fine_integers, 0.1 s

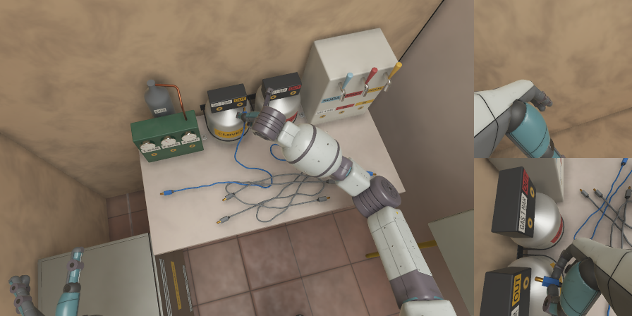R 935 -177 211, 73 40 -55, -25 -60 -76, 2, tips 27 43 134, 29 75 135, 9 56 78. L 654 438 566, 99 -11 -6, -9 -97 24, 119, tips 21 14 152, 30 -130 154, 6 -130 154. Base. Camera 451 107 1243, 32 -17 -93, -48 -88 0
93533,-17677,21112,-21611,7345,-8317,159,2730,4335,13392,2878,7478,13460,858,5589,7834,65409,43757,56557,21256,1416,19699,11900,2144,1365,15190,2989,-12968,15357,579,-13018,15447,0,0,0

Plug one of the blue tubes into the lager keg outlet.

94219,-17934,21019,-21638,7339,-8412,0,3040,6825,11880,3052,5488,12424,859,5615,7851,65338,43790,56584,21246,1413,19701,11900,2144,1365,15190,2989,-12968,15357,579,-13018,15446,6,11,-1
